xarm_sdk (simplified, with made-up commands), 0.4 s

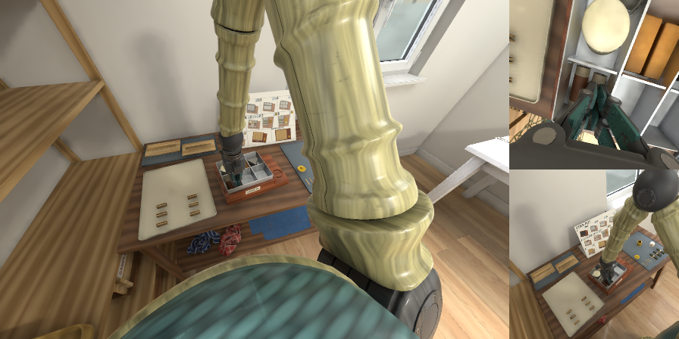R 573 -238 79, 1 0 -100, -15 -99 0, 4. Head -33 46. Camera 118 -44 652, 59 -38 -72, -54 -84 0
arm.set_servo_cartesian([572.6, -237.6, 79.3, -179.9, -0.3, -8.6])
arm.set_gripper_position(31)
head.move(-32.7, 45.7)

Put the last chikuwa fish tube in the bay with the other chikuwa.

arm.set_servo_cartesian([576.4, -237.7, 79.0, -179.8, -0.4, -8.6])
arm.set_gripper_position(54)
head.move(-32.5, 45.7)
